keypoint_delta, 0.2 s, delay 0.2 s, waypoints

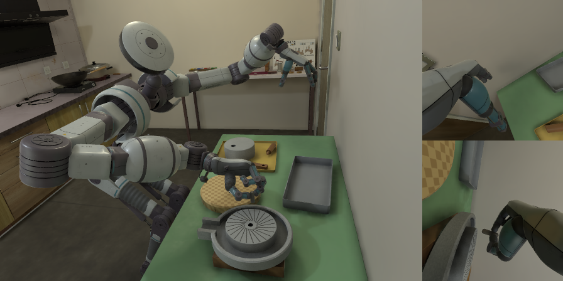R 74 531 715, 31 34 -89, 95 -20 26, 0, tips 24 42 133, 27 70 136, 9 55 81. L 368 371 1340, 0 100 0, -96 0 29, 119, tips 22 14 152, 30 -130 154, 6 -130 154. Camera 678, -4 42 91, 99 10 0

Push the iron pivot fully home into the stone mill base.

R472534428523452493521456499t501504499i500497499m500500501 L500500500500500500500500499
